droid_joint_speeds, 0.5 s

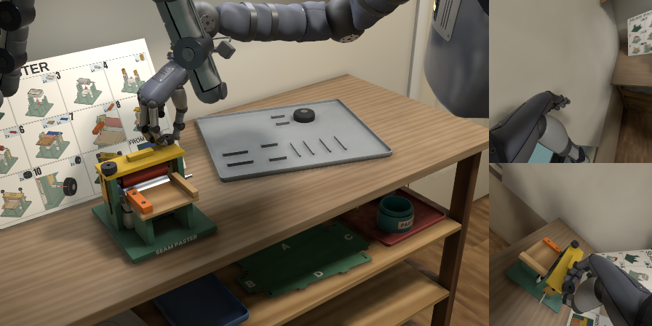R joints 34 41 -38 95 61 -63 -15, 559 -199 150, 0 0 -100, 70 71 0, 19, tips 16 30 124, 24 62 125, 6 65 125, -10 40 64, -21 39 58. L joints 10 83 36 112 87 -101 18, 397 463 514, 0 0 -100, -100 0 0, 96, tips 15 12 123, 21 -106 124, 4 -106 125, -13 -107 122, -28 -104 102. Torso joints 812. Base. Camera 282 738 619, 12 -87 -48, -99 -12 -4

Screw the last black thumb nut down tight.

[-0.08, -0.02, 0.03, 0.14, -0.36, -0.02, 0.53, 0.97, -0.003, -0.008, 0.007, 0.000, 0.002, 0.002, 0.000, 0.003, 0.001, 0.000, 0.001, -0.009, 0.000, 0.002, -0.005, 0.00, 0.00, 0.00, 0.00, 0.00, 0.00, 0.00, 0.00, 0.000, 0.000, 0.000, 0.000, 0.000, 0.000, 0.000, 0.000, 0.000, 0.000, 0.000, 0.000, 0.000, 0.000, 0.000, 0.000, 0.000, 0.000, 0.000]
